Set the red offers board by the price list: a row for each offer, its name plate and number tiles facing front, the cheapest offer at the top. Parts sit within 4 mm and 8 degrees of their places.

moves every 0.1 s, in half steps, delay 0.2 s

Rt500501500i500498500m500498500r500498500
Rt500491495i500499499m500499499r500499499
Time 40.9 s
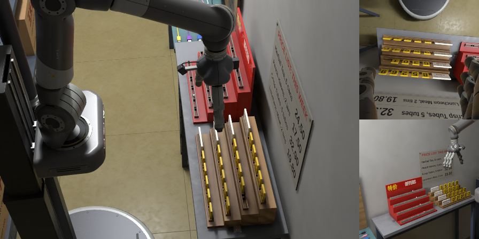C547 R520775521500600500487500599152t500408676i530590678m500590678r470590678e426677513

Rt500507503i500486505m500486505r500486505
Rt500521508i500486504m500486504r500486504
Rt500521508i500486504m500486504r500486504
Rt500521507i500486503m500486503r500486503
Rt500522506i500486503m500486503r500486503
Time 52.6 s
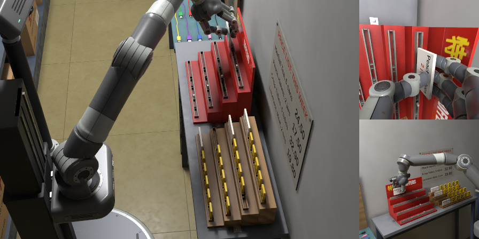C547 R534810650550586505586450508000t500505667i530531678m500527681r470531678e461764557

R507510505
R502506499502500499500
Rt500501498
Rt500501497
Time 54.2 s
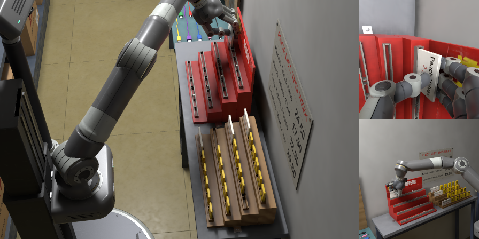C547 R536818653554584506584446508000t500508665i530531678m500528681r470531678e463766557

Rt500491505m500503499r500498500
Rt500490505
Rt500488507
Rt500489505m500503499
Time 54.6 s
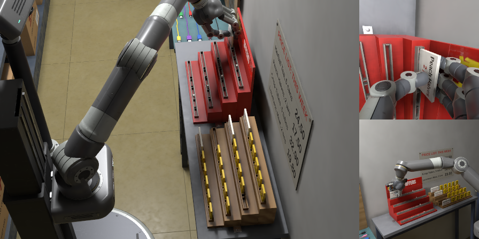C547 R536818653553584506584446508003t500502670i530531678m500528681r470530678e463766557

Rt500495503m500503499r500501500
Rt500497502m500502499
Rt500498502m500503499
Rm500503499
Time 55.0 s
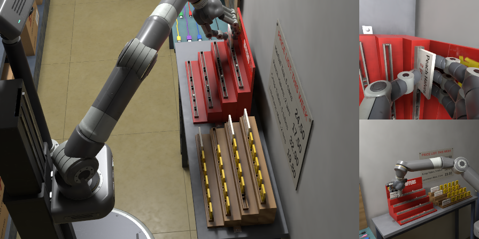C547 R536818653553584506584446508017t500491675i530530678m500531680r470530678e463766557

Rt500498502m500503499
Rt500498502m500502499
Rt500497502m500501499
hold
Rt500498501m500500501
R500498500m500500501
R500484500m500498501
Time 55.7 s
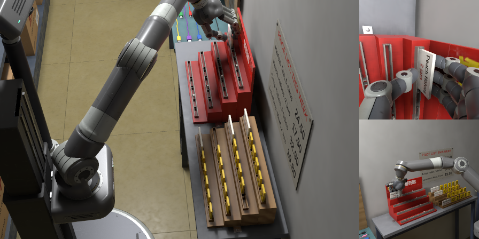C547 R536818653554584506584446508021t500486679i530530678m500531677r470530678e463766557

R499470496m500498501
R489462483
R482462465t500502498m500501500
R485476435t500505496
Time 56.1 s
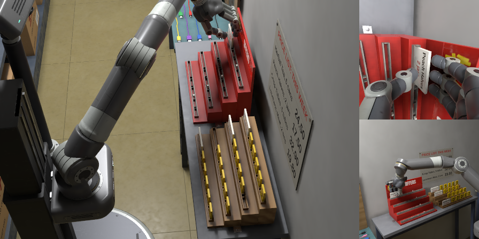C547 R535812651554584506584446508020t500486679i530530678m500529679r470530678e461764556

R495492409500500503500t500506496
R502502398t500506496e480454413
R503508399t500505496
R503512399499500506500t500504497
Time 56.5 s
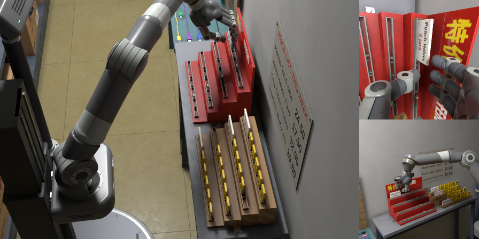C547 R534810634553584506584446508016t500491675i530530678m500530678r470530678e457754539

R503512399
R503512399498502504500
R502512401498502504500t500501499
R504512401
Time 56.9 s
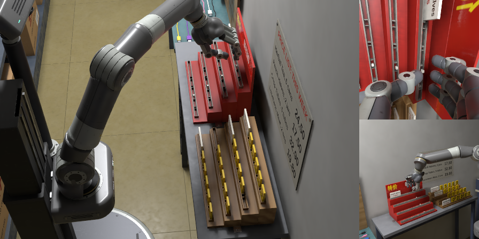C547 R534813611551586506585448508012t500495672i530530678m500531678r470530678e446745524

R505512398500500503500
R503512399498500504500
R503512402498500504500
R504512401
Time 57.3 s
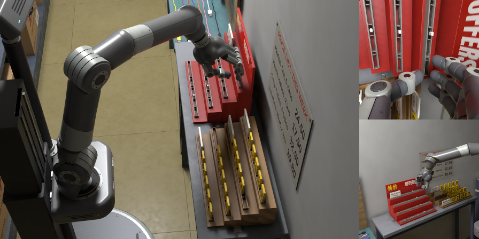C547 R535815589550586505586450508012t500496672i530530678m500531678r470530678e430740518

R503512399500502503500
R503512399
R504514401500500503500
R503514399498500504500
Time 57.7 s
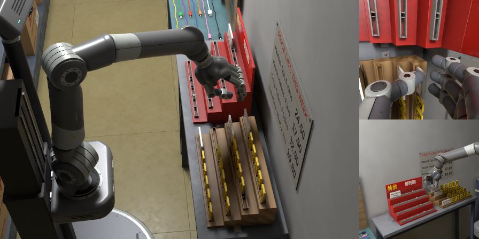C547 R536819564549587505587451508012t500496672i530530678m500531678r470530678e416739520

R505512398498500504500
R504512401
R504514401500502503500
R503514399
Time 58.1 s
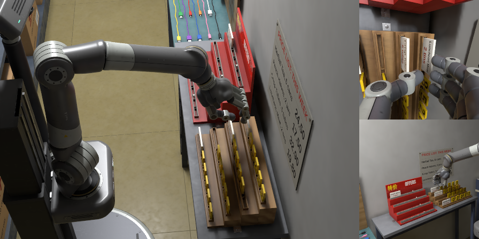C547 R537821544547588505588453509012t500496672i530530678m500531678r470530678e411739521

R504514401500500503500
R503512399500500503500
R503516399500500503500
R504518401498500504500
